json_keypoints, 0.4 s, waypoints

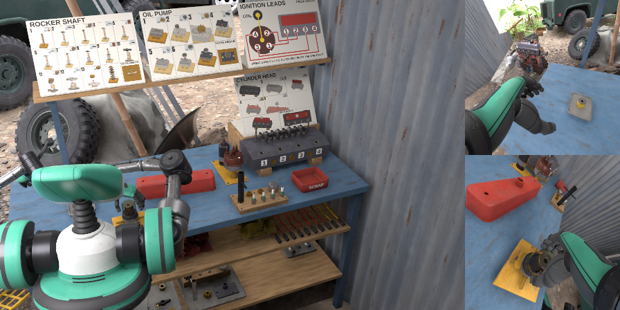R 492 -66 103, -1 0 -100, 22 -98 0, 67, tips 15 6 125, 21 88 126, 4 88 125, -12 88 122, -27 90 109. L 482 229 262, 40 -26 -88, -55 -83 0, 76, tips 15 -1 124, 21 -92 126, 4 -92 125, -12 -93 122, -27 -93 108. Base. Camera -976 -265 1186, 85 -13 -51, -15 -99 0
{"right": {"points": [493.4, -65.5, 223.3, 482.8, -23.4, 103.2, 501.9, -108.3, 103.3], "thumb": [15.0, 5.9, 124.7], "index": [20.9, 88.1, 125.8], "middle": [4.1, 87.8, 125.3], "ring": [-12.4, 88.4, 121.6], "little": [-27.2, 90.1, 108.9]}, "left": {"points": [434.2, 259.5, 367.9, 455.2, 188.5, 262.0, 508.2, 268.6, 262.4], "thumb": [15.0, -1.3, 124.2], "index": [21.0, -92.1, 125.5], "middle": [4.1, -92.5, 125.3], "ring": [-12.5, -93.1, 121.6], "little": [-27.4, -93.0, 107.8]}, "base": [0.0, 0.0, 0.000]}

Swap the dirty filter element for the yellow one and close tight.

{"right": {"points": [492.7, -68.5, 223.3, 507.8, -27.8, 103.2, 476.5, -108.9, 103.3], "thumb": [15.2, 6.5, 124.6], "index": [20.9, 88.0, 125.8], "middle": [4.1, 88.5, 125.3], "ring": [-12.4, 88.2, 121.6], "little": [-27.1, 89.9, 108.9]}, "left": {"points": [434.2, 259.1, 368.6, 455.2, 188.1, 262.7, 508.3, 268.2, 263.1], "thumb": [15.3, -1.7, 124.2], "index": [21.0, -92.4, 125.0], "middle": [4.1, -92.7, 125.3], "ring": [-12.5, -93.2, 121.6], "little": [-27.5, -93.6, 107.7]}, "base": [0.1, 0.0, 0.000]}
